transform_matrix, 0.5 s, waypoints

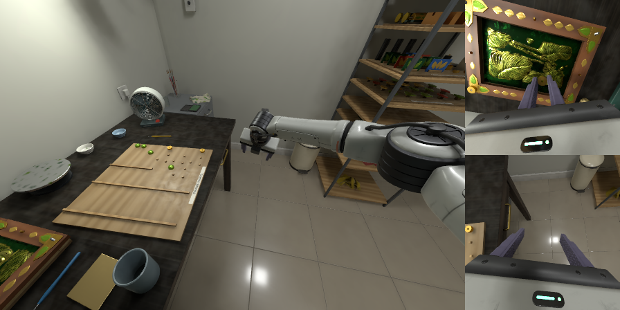R 689 -21 87, 52 0 -85, -22 -97 -14, 96. L 51 716 101, 0 0 -100, -96 -28 0, 25. Base. Camera 154 11 530, 75 10 -65, 14 -99 0
right matrix: 0.823 -0.217 0.524 0.689 -0.256 -0.967 0.003 -0.021 0.506 -0.136 -0.852 0.087; gripper: 0.096
left matrix: 0.283 -0.959 0.002 0.051 -0.959 -0.283 0.002 0.716 -0.001 -0.002 -1.000 0.101; gripper: 0.025
base: 0.000 0.000 0.000

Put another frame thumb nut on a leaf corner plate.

right matrix: 0.823 -0.216 0.525 0.688 -0.260 -0.965 0.012 -0.020 0.504 -0.146 -0.851 0.086
left matrix: 0.853 -0.521 0.002 0.017 -0.521 -0.853 0.000 0.736 0.001 -0.001 -1.000 0.104; gripper: 0.000
base: 0.001 0.000 0.000
